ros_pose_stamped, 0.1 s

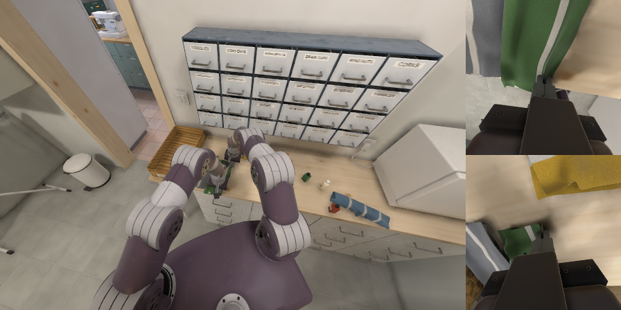R 546 -217 17, 8 3 -100, -54 -84 -7, 3. L 406 -90 15, 5 2 -100, -55 -84 -4, 5. Base. Head -20 52. Camera 11 -27 828, 58 -21 -78, -34 -94 0
right_pose: {position: {x: 0.5461, y: -0.2173, z: 0.0173}, orientation: {x: -0.958, y: 0.284, z: -0.035, w: 0.027}}
right_gripper: {position: 0.0033}
left_pose: {position: {x: 0.4063, y: -0.0895, z: 0.0149}, orientation: {x: -0.958, y: 0.286, z: -0.020, w: 0.017}}
left_gripper: {position: 0.0052}
base: {forward: 0.0000, left: 0.0000, turn_left: 0.000}
head: {pan: -0.350, tilt: 0.899}

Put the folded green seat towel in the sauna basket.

right_pose: {position: {x: 0.5469, y: -0.2169, z: 0.0183}, orientation: {x: -0.958, y: 0.284, z: -0.034, w: 0.024}}
right_gripper: {position: 0.0005}
left_pose: {position: {x: 0.4073, y: -0.0881, z: 0.0194}, orientation: {x: -0.958, y: 0.286, z: -0.021, w: 0.017}}
left_gripper: {position: 0.0030}
base: {forward: 0.0000, left: -0.0001, turn_left: 0.000}
